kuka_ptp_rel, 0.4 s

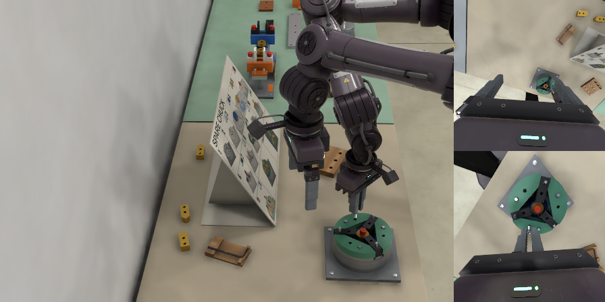R joints 84 29 -114 118 -69 -17 -126, 325 -90 117, 0 0 -100, 84 54 0, 9. L joints 124 19 -116 92 -75 31 159, 506 81 368, 0 0 -100, 0 -100 0, 110. Torso joints 890. Base. Camera 757 979 1161, -10 -79 -61, -98 16 -5

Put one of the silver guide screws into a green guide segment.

R: PTP_REL {A1 -1.06, A2 -0.31, A3 -0.73, A4 -1.17, A5 1.07, A6 -0.94, A7 -0.97}
R: GRIP(0.0)
